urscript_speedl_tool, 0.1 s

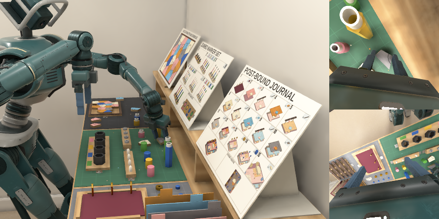R -254 362 1122, 1 100 0, -1 0 100, 110. L -3 623 1486, 20 94 28, 81 0 -59, 46. Base. Camera 652, 1 31 95, 100 -2 0

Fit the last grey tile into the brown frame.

speedl(in_tool([0.000, 0.000, 0.000, 0.00, 0.00, 0.00]), a=5) # right
rq_move(0) # right
speedl(in_tool([-0.007, 0.002, -0.039, 0.00, 0.00, 0.00]), a=5) # left
rq_move(162) # left
set_base([0.000, 0.000, 0.00])
